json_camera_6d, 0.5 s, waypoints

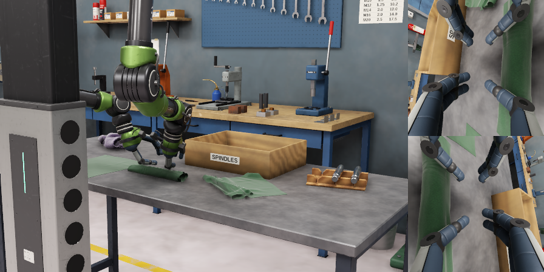R -102 84 1835, 5 48 88, 41 -81 42, 23, tips 0 -20 146, 12 19 146, -12 19 147. L -175 75 1889, 73 57 38, -41 81 -41, 26, tips 0 24 146, 12 -19 147, -12 -20 146. Base. Camera 458, 0 -99 -17
{"right": {"position": [-0.102, 0.084, 1.835], "rotation": [-0.910, -0.338, 0.239, 0.411, -0.811, 0.417], "gripper": 0.023, "thumb": [0.000, -0.020, 0.146], "index": [0.012, 0.019, 0.146], "middle": [-0.012, 0.019, 0.147]}, "left": {"position": [-0.175, 0.075, 1.889], "rotation": [0.543, -0.145, -0.827, -0.414, 0.811, -0.414], "gripper": 0.026, "thumb": [0.000, 0.024, 0.146], "index": [0.012, -0.019, 0.147], "middle": [-0.012, -0.020, 0.146]}, "base": [0.000, 0.000, 0.000]}

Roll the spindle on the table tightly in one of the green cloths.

{"right": {"position": [-0.124, 0.090, 1.806], "rotation": [-0.910, -0.338, 0.239, 0.411, -0.812, 0.414], "gripper": 0.023, "thumb": [0.000, -0.021, 0.146], "index": [0.012, 0.020, 0.146], "middle": [-0.012, 0.019, 0.147]}, "left": {"position": [-0.197, 0.082, 1.861], "rotation": [0.542, -0.144, -0.828, -0.411, 0.814, -0.410], "gripper": 0.024, "thumb": [0.000, 0.021, 0.146], "index": [0.012, -0.019, 0.147], "middle": [-0.012, -0.020, 0.146]}, "base": [0.000, 0.000, 0.000]}
